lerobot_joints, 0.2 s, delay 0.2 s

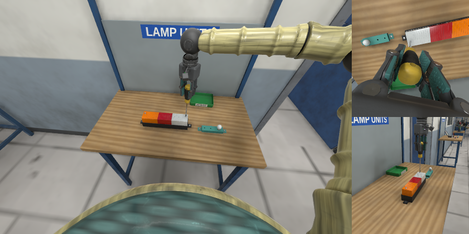R joints 113 29 77 106 -72 -83 102, 675 5 254, 1 0 -100, 48 88 0, 32. Torso joints 667. Camera 129 8 655, 68 7 -73, 10 -99 0
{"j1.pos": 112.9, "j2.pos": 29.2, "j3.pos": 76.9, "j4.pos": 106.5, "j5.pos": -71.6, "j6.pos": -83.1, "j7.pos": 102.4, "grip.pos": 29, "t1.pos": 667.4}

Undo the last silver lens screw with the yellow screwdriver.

{"j1.pos": 109.3, "j2.pos": 29.7, "j3.pos": 80.9, "j4.pos": 106.6, "j5.pos": -74.2, "j6.pos": -85.9, "j7.pos": 55.8, "grip.pos": 21, "t1.pos": 668.3}
